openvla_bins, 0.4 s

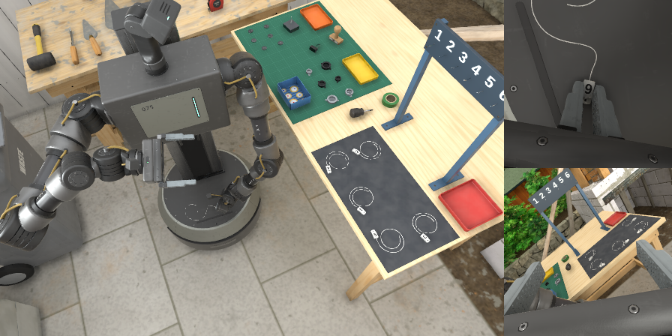R -163 -23 952, 100 -5 8, 7 99 -15, 110. L -166 193 1796, -38 37 85, 23 -85 47, 12. Camera 1916, -7 -49 -87

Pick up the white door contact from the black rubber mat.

128 128 128 128 128 128 255 128 128 128 128 128 128 61
